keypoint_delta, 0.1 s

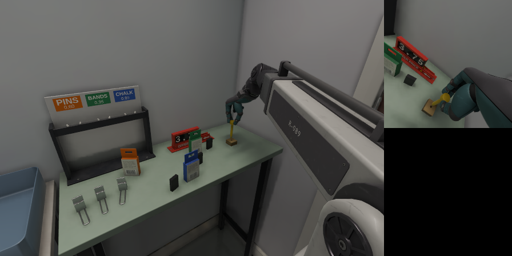R 171 311 723, 0 100 0, -53 0 85, 14, tips 15 32 122, 24 60 122, 6 61 123, -8 28 67, -16 30 59. Base. Camera 424, 0 43 90, 100 1 0

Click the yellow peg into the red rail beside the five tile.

R468486508493500511507500489t502517494i498492498m499491496r500500498l500501499
